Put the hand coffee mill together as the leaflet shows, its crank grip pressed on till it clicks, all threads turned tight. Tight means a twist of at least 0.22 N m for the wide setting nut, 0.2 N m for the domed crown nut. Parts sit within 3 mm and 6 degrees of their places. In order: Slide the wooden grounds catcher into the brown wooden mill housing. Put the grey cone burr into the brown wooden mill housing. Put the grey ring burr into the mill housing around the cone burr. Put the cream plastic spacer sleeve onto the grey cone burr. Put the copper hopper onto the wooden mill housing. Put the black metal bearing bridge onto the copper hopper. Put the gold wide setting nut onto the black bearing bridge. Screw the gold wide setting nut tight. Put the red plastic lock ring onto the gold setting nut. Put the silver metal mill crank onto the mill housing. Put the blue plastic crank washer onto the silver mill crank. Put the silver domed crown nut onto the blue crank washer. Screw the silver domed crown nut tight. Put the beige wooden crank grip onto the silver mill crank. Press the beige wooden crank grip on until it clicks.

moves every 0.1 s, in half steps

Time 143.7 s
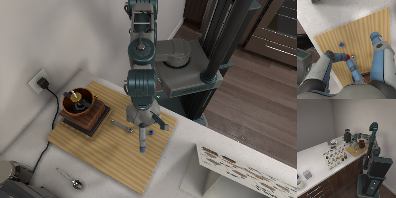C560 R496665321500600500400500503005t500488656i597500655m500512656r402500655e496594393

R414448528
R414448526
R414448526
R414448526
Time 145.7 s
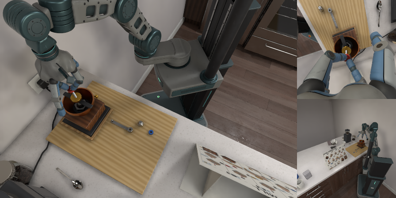C560 R434636340500600500400500503005t500488656i597500655m500512656r402500655e477595393

R500508500
R500508500
R500508500
R500508500
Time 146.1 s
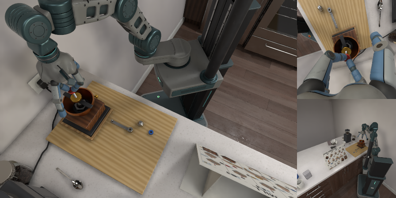C560 R434638340500600500400500503005t500488656i597500655m500512656r402500655e477595394

hold
hold
hold
R500528500
R500552500
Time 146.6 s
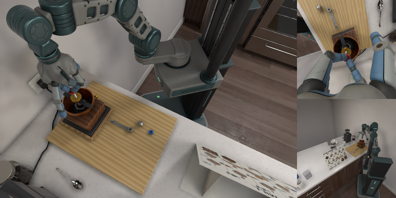C560 R434641340500600500400500503005t500488656i597500655m500512656r402500655e477594395

R499548502
R500530500
R500514500
hold
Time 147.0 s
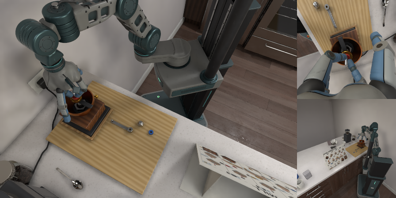C560 R434648340500600500400500503005t500488656i597500655m500512656r402500655e478594397

hold
Ri500500501m500485492
R500502500t500497501i499500501m500498499r501500501
Rt500477507i498500501m500528508r503500501
Rt500441508i497500502m500556509r504500502
